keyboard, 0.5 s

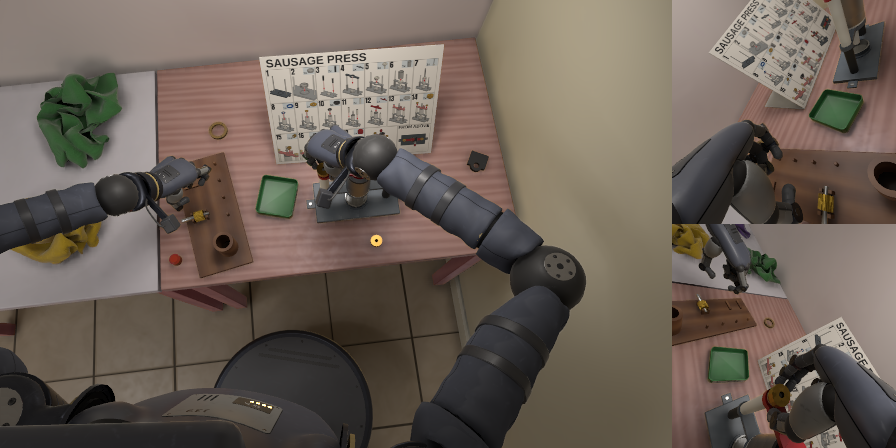R -26 890 363, 0 100 0, -73 0 68, 28, tips 15 25 124, 23 68 125, 6 68 125, -10 40 66, -22 39 59. L -316 977 343, 0 100 0, -60 0 -80, 21, tips 17 -22 107, 17 -71 108, 7 -44 74, -10 -40 66, -22 -39 59. Base. Camera 1869, 0 96 27, 100 0 0

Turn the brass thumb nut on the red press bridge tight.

R> a2 r1 w19 index 1 3 0 middle 0 1 0 L> a1 x1
